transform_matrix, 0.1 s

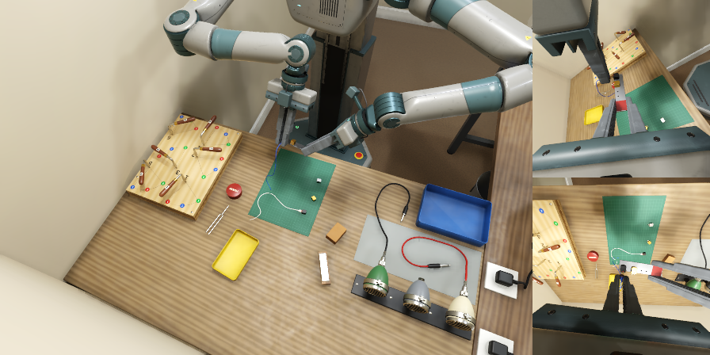R 550 132 259, 44 4 -90, -4 100 3, 8. L 522 208 236, 34 -65 -68, -90 -2 -44, 23. Camera 1049 487 1056, -40 -35 -85, -56 83 -8
right matrix: -0.898 -0.044 0.437 0.550 -0.028 0.999 0.042 0.132 -0.439 0.025 -0.898 0.259; gripper: 0.008
left matrix: -0.272 -0.899 0.343 0.522 -0.758 -0.020 -0.652 0.208 0.594 -0.437 -0.676 0.236; gripper: 0.023

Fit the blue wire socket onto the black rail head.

right matrix: -0.898 -0.043 0.437 0.546 -0.028 0.999 0.042 0.132 -0.439 0.025 -0.898 0.258; gripper: 0.000
left matrix: -0.272 -0.899 0.343 0.522 -0.757 -0.020 -0.653 0.208 0.594 -0.437 -0.676 0.237; gripper: 0.000
